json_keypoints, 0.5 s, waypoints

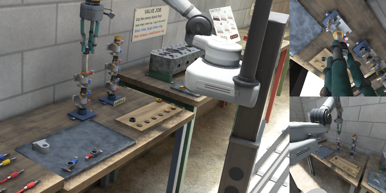R 653 -12 334, 1 1 -100, 98 -20 1, 32. Base. Camera -172 1478 812, 31 -87 -37, -92 -38 12
{"arm": {"points": [651.6, -13.4, 454.1, 627.7, -6.9, 333.8, 678.9, -17.5, 334.4]}, "base": [0.0, 0.0, 0.000]}

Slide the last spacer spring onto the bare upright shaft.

{"arm": {"points": [651.5, -12.2, 375.9, 628.3, -7.4, 255.6, 677.0, -17.4, 256.1]}}
